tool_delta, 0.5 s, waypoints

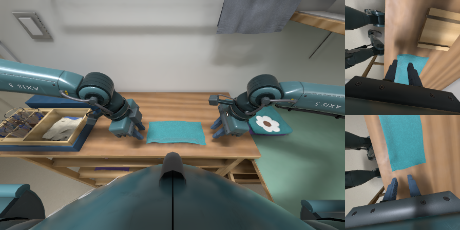R 163 367 247, -26 96 9, 2 -9 100, 28. L -118 359 237, 26 96 8, 2 -9 100, 28. Base. Head 0 48. Camera 429, 0 74 67, 100 0 0

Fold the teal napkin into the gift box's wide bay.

R497525492504488544503 L497504487504509545494 B500500500
